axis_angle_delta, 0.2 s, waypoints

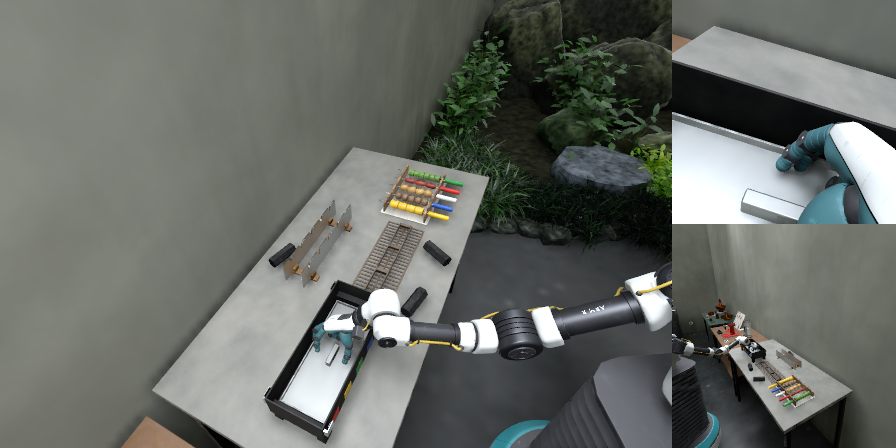R 753 -272 64, 24 35 -91, 84 -54 2, 71, tips 15 6 125, 23 86 126, 6 97 123, -10 40 64, -21 39 59. Base. Camera 702 227 1030, 1 -72 -69, -100 4 -6

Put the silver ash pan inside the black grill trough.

position: 0.0 0.0 0.0; gripper: 6.7; thumb: 0.0 0.0 0.0; index: 0.0 0.0 0.0; middle: 0.1 -0.8 0.2; ring: 0.0 0.0 0.0; little: 0.0 0.0 0.0
